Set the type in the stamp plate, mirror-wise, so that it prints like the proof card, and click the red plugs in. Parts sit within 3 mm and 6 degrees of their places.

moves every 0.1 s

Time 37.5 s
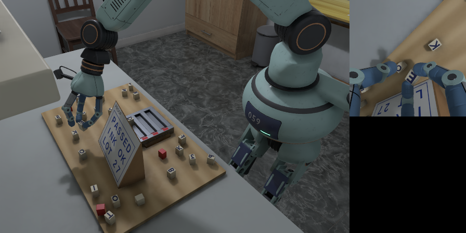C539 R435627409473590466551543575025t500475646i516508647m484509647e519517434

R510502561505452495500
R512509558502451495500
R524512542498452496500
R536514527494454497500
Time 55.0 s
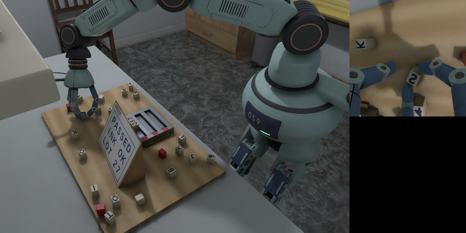C539 R423644437498593463505538593035t500474646i522513647m478513647e502548451

hold
Ri497498501m503499501
hold
Rm503498500
Ri496497499m504497499
Ri495497499m505497499
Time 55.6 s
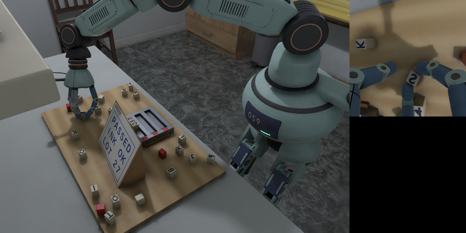C539 R423644437498593463505538593030t500474646i519511648m481511647e502548451

hold
hold
Ri496499499m505498499
Ri494498498m506498498
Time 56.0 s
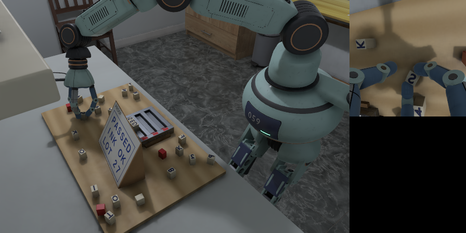C539 R423644437498593463505538593026t500475646i517509647m483509647e502548451

Ri493498497m507498498
Ri492498497m507499497
Ri492499497m508500497
Rm508501497
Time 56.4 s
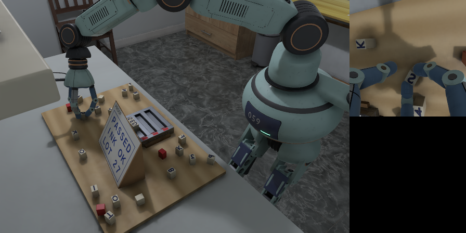C539 R423644437498593463505538593025t500475646i516508647m484508647e502548451

R500498499
R500495499500499500500
R502488499
R506482500500497500500
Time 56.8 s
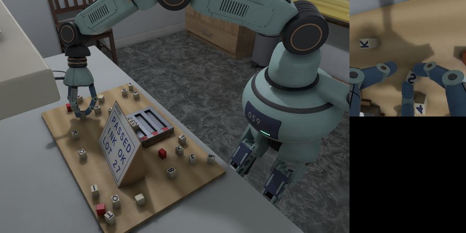C539 R424641436498593463504538593025t500475646i516509647m484509647e503546451

R519482501501492500500
R532484503501487500500
R543489508501484500500
R549494511500481500500
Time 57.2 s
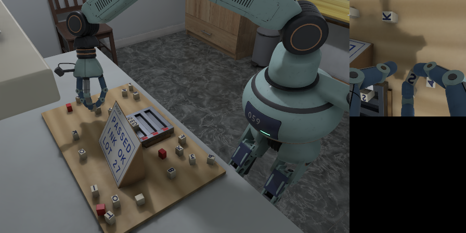C539 R437634438503593464488536592025t500475646i516509647m484509647e508532450

R551497506500479500500
R550499498500479500500
R540501487499482500500
R530502479499486500500
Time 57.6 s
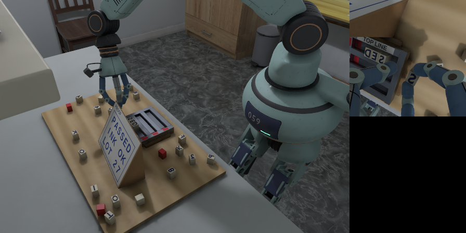C539 R457634438512593465461537584025t500475646i516509647m484509647e515520448

R520504478500490499500
R512505482500493499500
R506507489
R503506495499499500500
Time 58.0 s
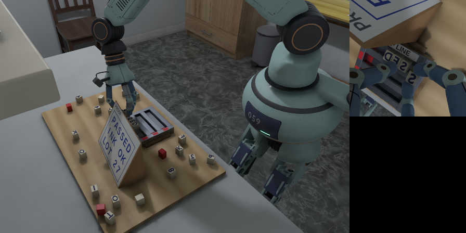C539 R464636430517593467452537580025t500475646i516509647m484509647e516519444

hold
R500501500
hold
hold
hold
